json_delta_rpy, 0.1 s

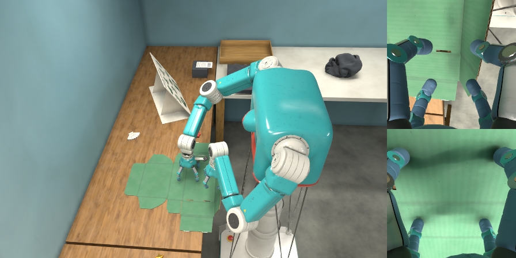R 411 -75 834, 0 0 -100, 71 71 0, 115, tips 0 -64 123, 64 0 123, 0 65 123, -65 0 123. L 282 56 928, 10 -1 -99, -70 -72 -6, 60, tips 0 36 123, 37 0 123, 0 -37 123, -36 0 123. Base. Camera 249 984 2102, 9 -74 -67, -100 -8 -4

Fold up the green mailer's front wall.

{"right": {"position": {"x": -3.8, "y": 0.7, "z": 5.0}, "grip": 0.88}, "left": {"position": {"x": 9.0, "y": 7.5, "z": 3.0}, "rotation": {"roll": -2.6, "pitch": 1.2, "yaw": 2.6}, "grip": 0.33, "thumb": {"thumb_x": 0.0, "thumb_y": -1.1, "thumb_z": 0.0}, "index": {"index_x": -1.1, "index_y": 0.0, "index_z": 0.0}, "middle": {"middle_x": 0.0, "middle_y": 1.1, "middle_z": 0.0}, "ring": {"ring_x": 1.0, "ring_y": 0.0, "ring_z": 0.5}}}
